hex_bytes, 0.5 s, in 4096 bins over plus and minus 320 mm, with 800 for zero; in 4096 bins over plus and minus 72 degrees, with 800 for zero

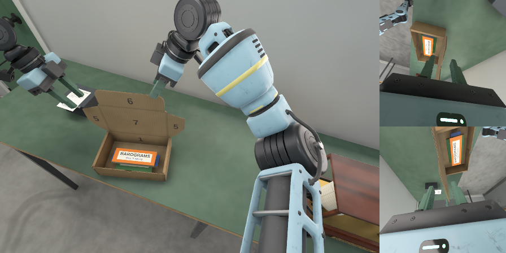R -69 336 374, -45 89 4, -8 1 -100, 42. L -319 409 389, 45 89 -5, 9 1 100, 38. Base. Camera 1500, 5 80 59, 100 -6 0

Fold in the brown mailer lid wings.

80581393F7E28017FF9F57E981595E81C7FE7F1A86800800800
